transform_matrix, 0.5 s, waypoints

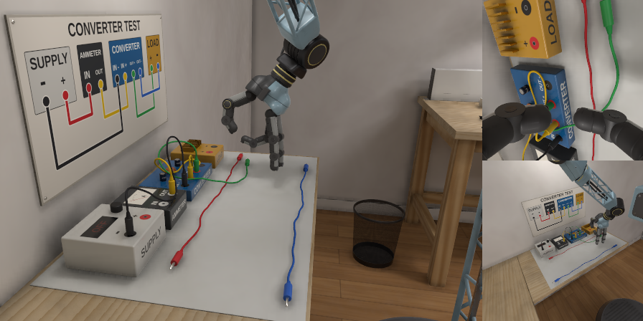R 594 -19 109, 57 12 -81, -82 15 -56, 21, tips 0 -23 158, 30 124 157, 0 21 160, -30 124 157. Camera 333 932 408, 24 -91 -35, -97 -26 0
matrix: -0.051 -0.818 0.573 0.594 -0.981 0.148 0.124 -0.019 -0.186 -0.556 -0.810 0.109; gripper: 0.021; thumb: 0.000 -0.023 0.158; index: 0.030 0.124 0.157; middle: 0.000 0.021 0.160; ring: -0.030 0.124 0.157

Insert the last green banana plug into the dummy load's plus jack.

matrix: 0.000 -0.929 0.371 0.565 -0.956 -0.109 -0.272 -0.063 0.293 -0.355 -0.888 0.109; thumb: 0.000 -0.024 0.158; middle: 0.000 0.022 0.160
